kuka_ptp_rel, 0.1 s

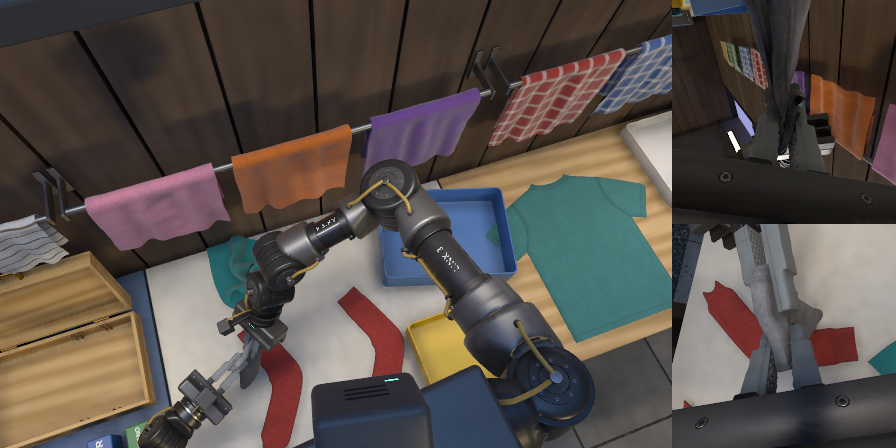R joints 79 1 -109 95 -47 1 68, 367 99 191, -25 40 -88, 91 42 -6, 13. L joints 25 53 -96 107 30 24 -163, 352 132 192, 42 -91 0, 86 40 31, 10. Torso joints 880. Camera 111 17 1284, 38 -17 -91, -39 -92 0

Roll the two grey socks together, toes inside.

R: PTP_REL {A1 -0.01, A2 0.09, A3 -0.01, A4 0.29, A5 0.08, A6 -0.38, A7 0.05}
R: GRIP(28.1)
L: PTP_REL {A1 -0.05, A2 -0.01, A3 -0.02, A4 0.00, A5 0.03, A6 0.01, A7 -0.05}
L: GRIP(5.4)
